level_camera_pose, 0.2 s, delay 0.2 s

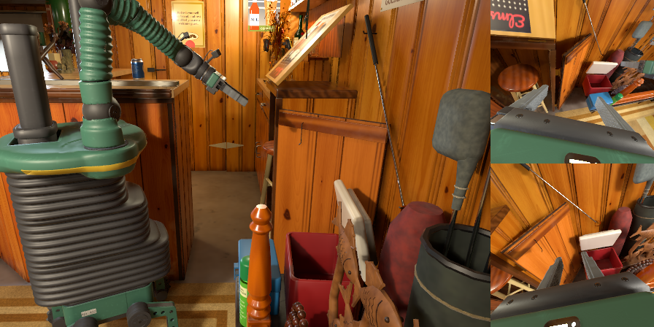R -3 169 1190, 82 58 -1, -1 0 -100, 44. L -191 99 1542, 74 62 -27, -34 0 -94, 110. Base. Camera 1246, 0 32 95, 100 -1 0
R499542548582558499499500400044 L452525635574562473466500406110 B500500500

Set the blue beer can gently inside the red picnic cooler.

R499542547 L437512647576565491490498401110
